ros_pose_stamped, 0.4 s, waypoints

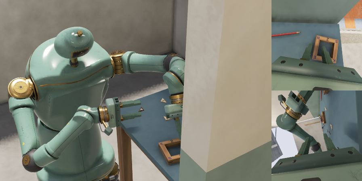R 604 109 903, 29 96 0, 0 0 -100, 45. L 813 190 881, 55 -12 -83, -23 -97 -1, 32. Camera 1627 -477 1759, -73 41 -55, 51 86 -3
right_pose: {position: {x: 0.6043, y: 0.1092, z: 0.9035}, orientation: {x: -0.701, y: 0.101, z: -0.103, w: 0.699}}
right_gripper: {position: 0.0455}
left_pose: {position: {x: 0.8129, y: 0.1897, z: 0.8813}, orientation: {x: 0.949, y: -0.114, z: 0.292, w: 0.030}}
left_gripper: {position: 0.0320}

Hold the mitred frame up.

right_pose: {position: {x: 0.6037, y: 0.1092, z: 0.9041}, orientation: {x: -0.701, y: 0.100, z: -0.104, w: 0.699}}
left_pose: {position: {x: 0.8188, y: 0.1875, z: 0.8651}, orientation: {x: 0.948, y: -0.112, z: 0.296, w: 0.029}}
